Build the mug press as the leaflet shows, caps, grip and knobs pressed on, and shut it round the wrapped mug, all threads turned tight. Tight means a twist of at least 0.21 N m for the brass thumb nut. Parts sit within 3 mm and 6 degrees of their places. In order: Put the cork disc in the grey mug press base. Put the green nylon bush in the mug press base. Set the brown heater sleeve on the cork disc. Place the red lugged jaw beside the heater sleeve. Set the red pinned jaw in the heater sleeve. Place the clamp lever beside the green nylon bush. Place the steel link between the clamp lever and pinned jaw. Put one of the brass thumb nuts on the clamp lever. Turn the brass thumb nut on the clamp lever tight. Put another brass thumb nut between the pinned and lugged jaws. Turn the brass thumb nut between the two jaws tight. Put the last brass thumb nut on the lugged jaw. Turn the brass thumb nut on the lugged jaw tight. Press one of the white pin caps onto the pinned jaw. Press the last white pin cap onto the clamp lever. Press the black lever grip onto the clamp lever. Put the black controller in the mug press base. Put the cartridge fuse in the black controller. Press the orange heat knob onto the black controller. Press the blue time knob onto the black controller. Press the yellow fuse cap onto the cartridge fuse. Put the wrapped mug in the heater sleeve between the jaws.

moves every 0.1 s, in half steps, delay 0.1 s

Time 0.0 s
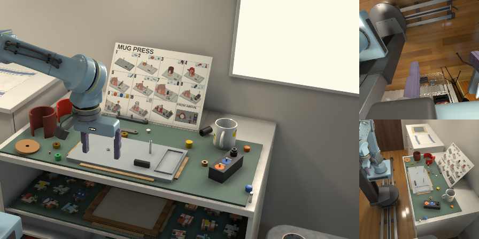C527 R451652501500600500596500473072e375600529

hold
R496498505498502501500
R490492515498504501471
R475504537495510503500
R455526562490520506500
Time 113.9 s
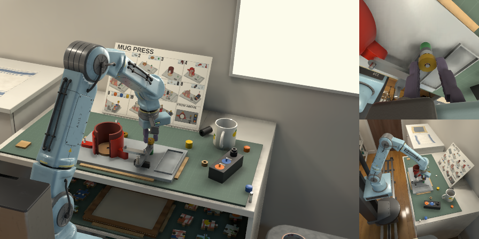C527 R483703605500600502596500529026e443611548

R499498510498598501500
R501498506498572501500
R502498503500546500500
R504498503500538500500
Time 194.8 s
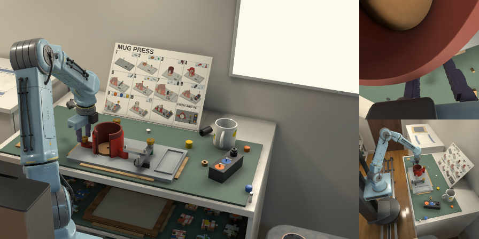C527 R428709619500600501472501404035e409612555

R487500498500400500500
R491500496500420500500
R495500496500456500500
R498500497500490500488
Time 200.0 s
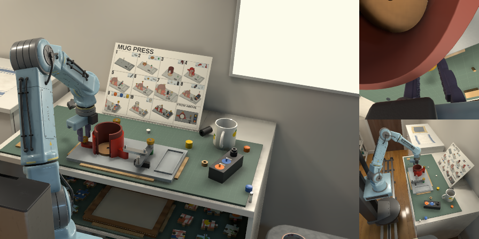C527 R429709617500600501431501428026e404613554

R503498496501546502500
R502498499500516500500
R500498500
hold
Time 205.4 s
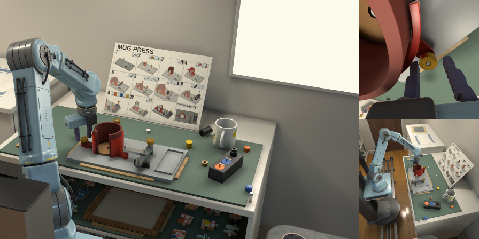C527 R430709617500600502428501431035e405613554

R485500506499384498500
R483502503500384500500
R487500498500400500500
R491500496500422500500
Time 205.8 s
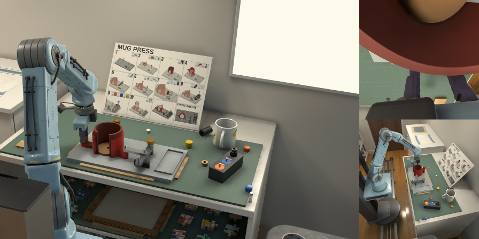C527 R427709619500600501504501400035e412612554

R494500494500454500500
R500500496500490500488
R504500500500530500500
R507500501500564500500
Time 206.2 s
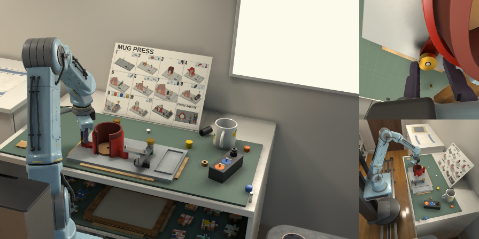C527 R426709618500600501537501407031e414611553

R511500499500594500500
R512500498500612500500
R513500495500618500495e462508505
R512500493500618500500
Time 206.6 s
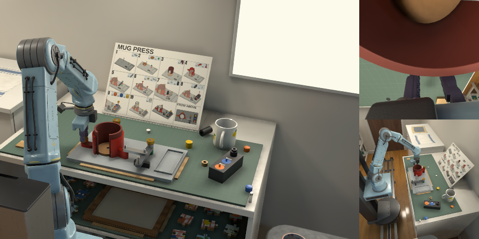C527 R427709618500600502478502402026e410612554

R509498492500602500500
R507498492500582500500
R504498495500546500500
R501498497500516500500
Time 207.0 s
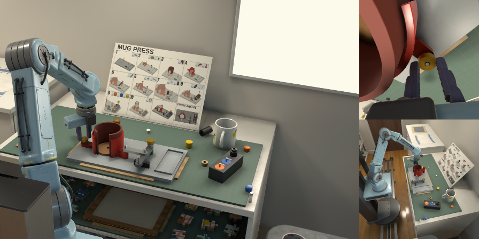C527 R430709617500600501414501448025e402614555

hold
hold
R500498504500468500510
R500498509500434500500
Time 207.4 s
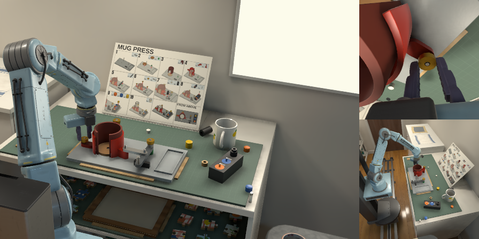C527 R430709617501600501414501448026e403613555

R494500510500406500500
R489502509498388501500
R485502506498382501500
R483500503500386500500
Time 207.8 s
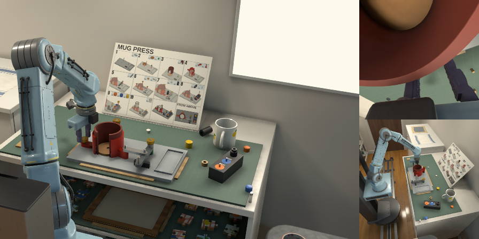C527 R428709618500600501461501408035e408612555

R485500497500398500500
R490500494500422500500
R495500496500456500500
R500498496500490500487
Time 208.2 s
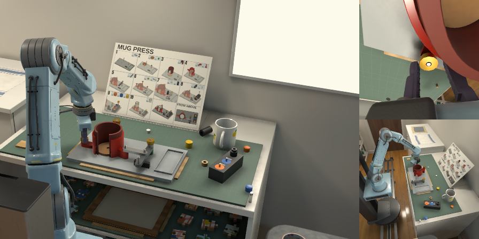C527 R426709618500600501534501406035e414611554

R504500500500530500500
R509500500500564500500
R511500499500592500500
R512500498500610500500
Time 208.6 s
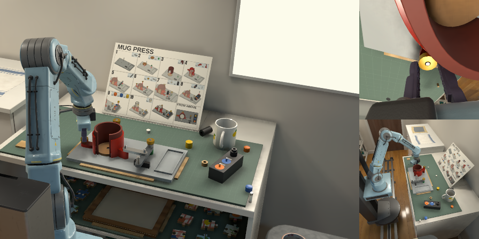C527 R426709618500600501518501402027e413611554

R513500495500620500494
R512500493500618500500
R508498491500602500500
R507498492500580500500
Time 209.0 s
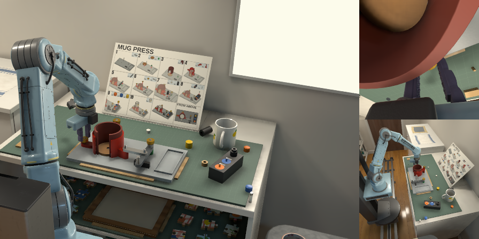C527 R429709617500600501431501428026e405613554

R503498496500548500500
R502500499500512500510
R500500504500470500500
R499500510500436500500
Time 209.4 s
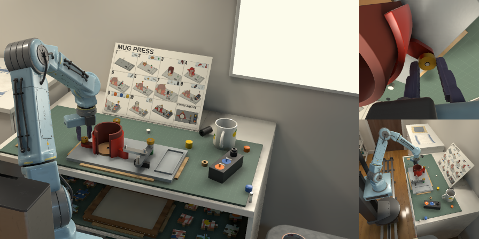C527 R430709617500600501414501449026e403613554

R494500510500410500500
R489500509498392501500
R485500506500384500500
R485500502500386500500
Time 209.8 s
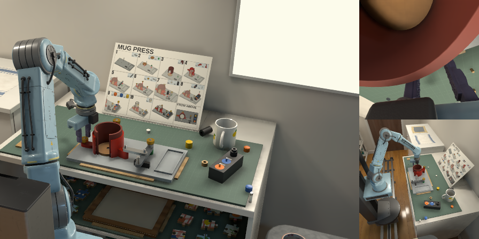C527 R428709618500600501461501408036e409612555

R486500496499398498500
R491500496500420500500
R495500496500454500500
R500500496500492500487
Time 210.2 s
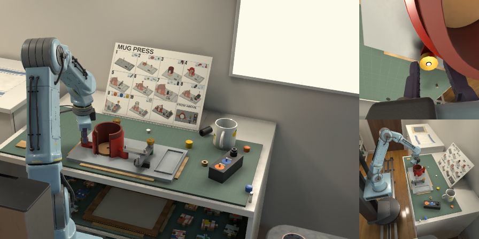C527 R426709618500600501535501406036e414611554

R503500498500530500500
R507500501500564500500
R511500499500592500500
R512500498500612500493
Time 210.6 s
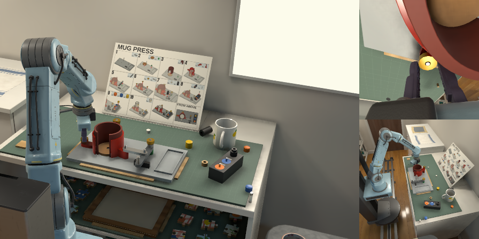C527 R426709618500600501518501402027e413611554

R513500495500618500500
R512500493500618500500
R508500491500604500500
R507498492500582500500e468508500
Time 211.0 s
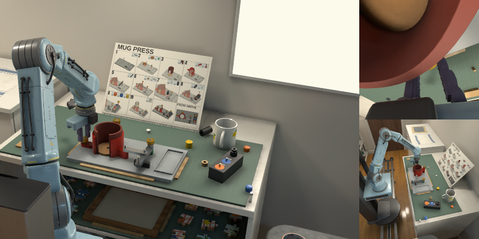C527 R429709617500600501431501428026e405613554

R503498494500546500500
R501498497500512500510
R499498503500472500508
R499500507500438500500
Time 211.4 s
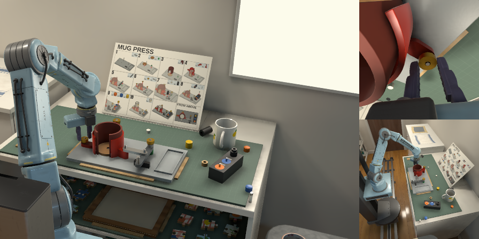C527 R430709617500600501414501449027e403614554

R494502510498408501500
R489502509497392499500
R485500506500382500500
R483500503500384500500
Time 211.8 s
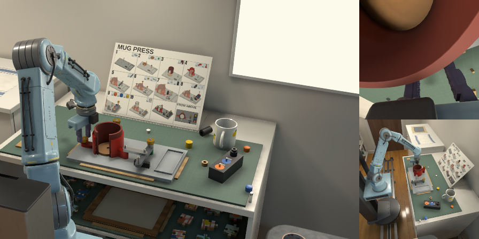C527 R428709618500600501461501408035e409613555

R487500498500400500500
R490500494500422500500
R495500496500456500500
R498500497500490500488
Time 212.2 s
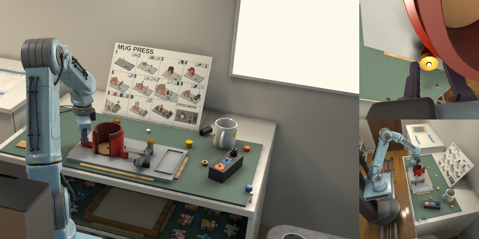C527 R426709618500600501534501406035e414611554

R503500498500530500500
R509498500500564500500
R513498499500594500492
R514498497500612500500
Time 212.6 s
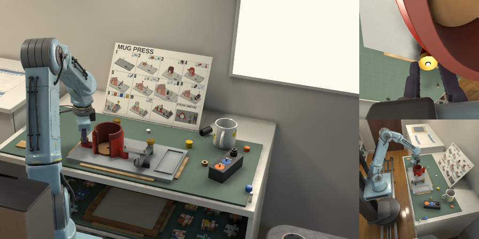C527 R426709618500600501518501402027e413611553

R515498494500620500500
R513498490500620500500
R510498490500604500504
R506498490500580500500
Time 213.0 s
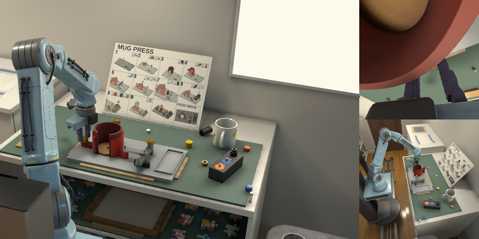C527 R429709618500600502438501421027e407613554

R503498494500548500500
R502498495500520500500
hold
hold
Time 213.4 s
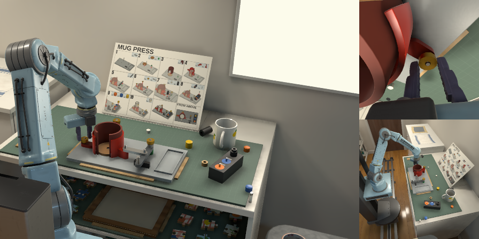C527 R430710617500600502413501450027e404613554

hold
hold
R499498503497468499510
R499498507497434499508
R494500510498408501500
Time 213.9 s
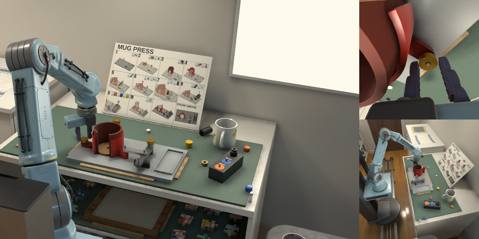C527 R430709617500600501418501442034e404613554

R489500509500390500500
R485500506500382500500
R483500503500384500500
R487500498500400500500
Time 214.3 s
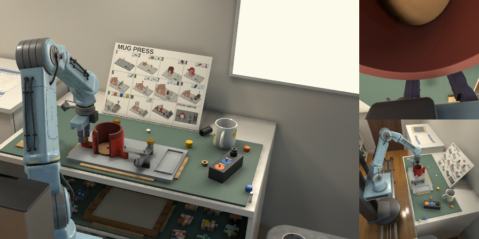C527 R428709619500600501483501402035e411612554

R490500494500422500500
R494500494500456500500
R500500496500490500488
R504500500500530500500
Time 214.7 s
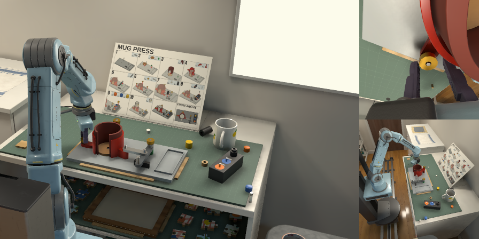C527 R425709618500600501540501408035e415611553

R509500500499564498500
R511500499500594500492
R514500497500612500500
R515500494500622500500
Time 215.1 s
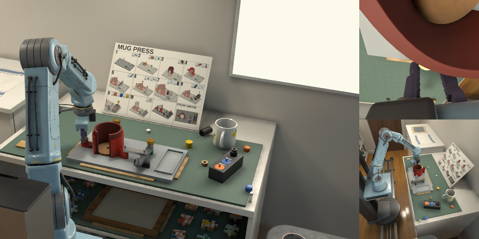C527 R427709618500600502500502400027e412611554

R511498491500618500504
R509498492501604502500
R505498493501582502500e469506502
R504498495500546500500
